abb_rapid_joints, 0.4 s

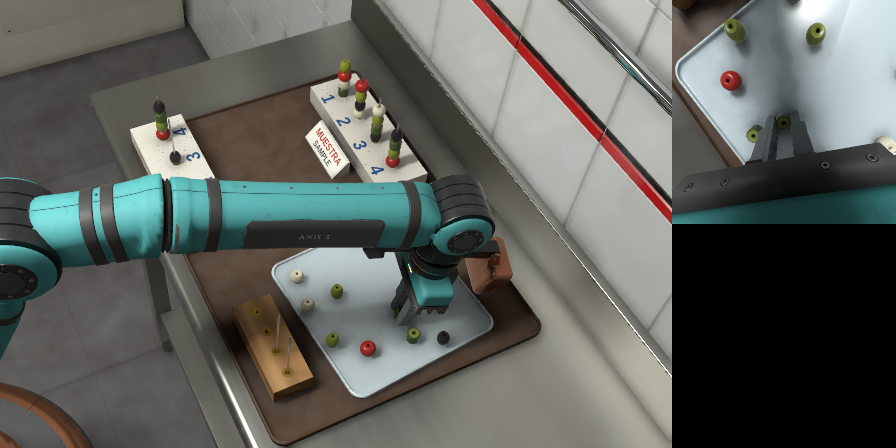R joints 32 20 79 0 93 -2, 694 -401 26, -19 11 -98, 50 87 0, 18. Camera 109 -810 1132, 44 42 -79, 74 -67 5
MoveAbsJ [32.2,20.0,79.4,-0.4,92.7,-2.1], vmax, fine, tool0;
g_MoveTo 17.7;

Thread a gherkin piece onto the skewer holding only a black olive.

MoveAbsJ [29.4,15.9,80.2,0.1,95.4,0.3], vmax, fine, tool0;
g_MoveTo 16.4;
